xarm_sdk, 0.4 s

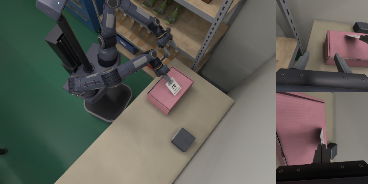R 592 110 203, 75 -19 -64, 62 -15 77, 0. L 522 321 235, 78 -22 -59, -27 -96 1, 70. Base. Camera 665 -431 1329, -19 31 -93, 90 44 -3
right.set_servo_cartesian([592.4, 110.4, 203.2, 129.6, 0.2, 75.8])
right.set_gripper_position(1)
left.set_servo_cartesian([522.0, 321.4, 235.0, 178.6, -53.9, -14.3])
left.set_gripper_position(541)
base.move(0.0, 0.0, 0.0)

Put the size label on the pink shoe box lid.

right.set_servo_cartesian([575.8, 114.5, 170.9, 129.6, 0.1, 75.8])
right.set_gripper_position(0)
left.set_servo_cartesian([521.9, 321.4, 235.1, 178.6, -53.9, -14.3])
base.move(-0.1, 0.1, 0.0)
